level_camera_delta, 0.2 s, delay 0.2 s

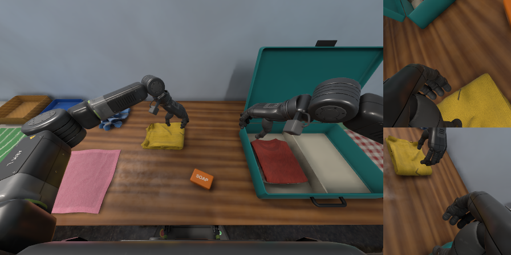R 212 367 278, 0 100 0, -64 0 77, 45, tips 15 17 124, 21 77 125, 4 77 125, -13 77 122, -27 79 110. L -80 485 400, -20 98 0, -98 -20 -1, 48, tips 15 -16 124, 21 -79 125, 4 -80 125, -13 -80 122, -28 -82 110. Base. Head 0 48. Camera 590, 0 78 62, 100 0 0

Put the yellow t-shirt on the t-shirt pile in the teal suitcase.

R500500500500500500501t500500500i500500500m500499500r500500500l500500500 L521527495500502512501t500500500m500501500r500502500l500501500 B500500500
